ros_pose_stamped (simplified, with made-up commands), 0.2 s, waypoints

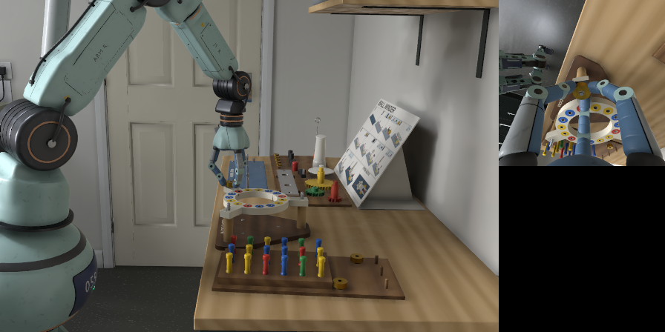R 337 324 102, 0 0 -100, 100 -10 0, 20, tips 0 -19 146, 15 10 146, -13 13 146. Base. Camera 350 -990 485, 2 97 -25, 100 -2 2
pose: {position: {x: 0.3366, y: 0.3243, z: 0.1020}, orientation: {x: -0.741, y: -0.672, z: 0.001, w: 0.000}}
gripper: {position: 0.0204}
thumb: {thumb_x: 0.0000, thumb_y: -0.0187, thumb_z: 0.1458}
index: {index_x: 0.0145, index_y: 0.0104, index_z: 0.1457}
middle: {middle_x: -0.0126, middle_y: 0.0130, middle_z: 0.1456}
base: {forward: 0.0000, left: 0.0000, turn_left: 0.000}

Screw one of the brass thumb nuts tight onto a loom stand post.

pose: {position: {x: 0.3367, y: 0.3249, z: 0.1031}, orientation: {x: -0.827, y: -0.562, z: 0.001, w: 0.000}}
gripper: {position: 0.0063}
thumb: {thumb_x: 0.0000, thumb_y: -0.0043, thumb_z: 0.1389}
index: {index_x: -0.0068, index_y: 0.0057, index_z: 0.1346}
middle: {middle_x: -0.0010, middle_y: -0.0072, middle_z: 0.1347}
base: {forward: -0.0006, left: -0.0002, turn_left: 0.000}
